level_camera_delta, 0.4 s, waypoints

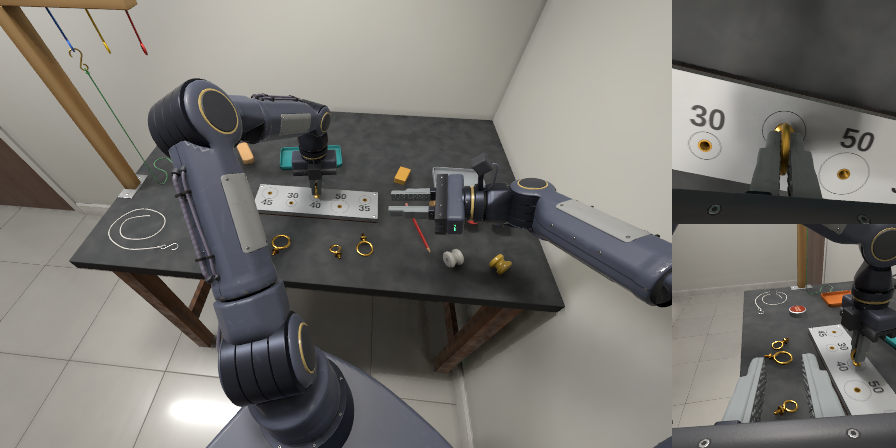R 118 435 398, -94 25 23, 23 -4 97, 30. L -55 601 602, 0 100 -1, 100 0 5, 6. Camera 650, 0 78 62, 100 0 0

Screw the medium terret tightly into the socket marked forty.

R500500500 L499500499500525500494
